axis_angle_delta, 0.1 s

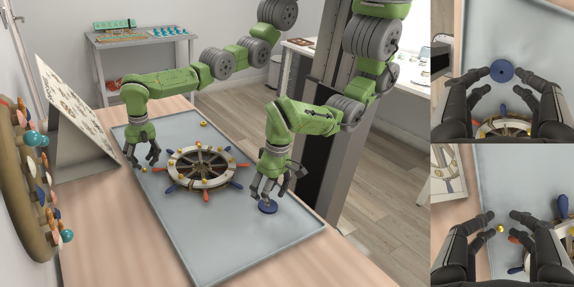R 665 -98 34, 0 -1 -100, -100 0 0, 25, tips 18 -21 147, 18 20 147, -18 20 146, -18 -20 146. L 415 248 54, 0 -1 -100, 97 24 0, 42, tips 19 29 147, 18 -29 147, -18 -29 147, -18 29 147. Base. Camera 881 723 630, -43 -72 -54, -87 50 3

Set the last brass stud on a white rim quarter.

right position: 0.3 0.1 -1.0; gripper: 2.5; thumb: 0.0 0.0 0.0; index: 0.0 0.0 0.0; middle: 0.0 0.0 0.0; ring: 0.0 0.1 0.0
left position: 0.0 0.0 0.0; gripper: 4.2; thumb: 0.0 0.0 0.0; index: 0.0 0.0 0.0; middle: 0.0 0.0 0.0; ring: 0.0 0.0 0.0
base: 0.0 0.0 0.0
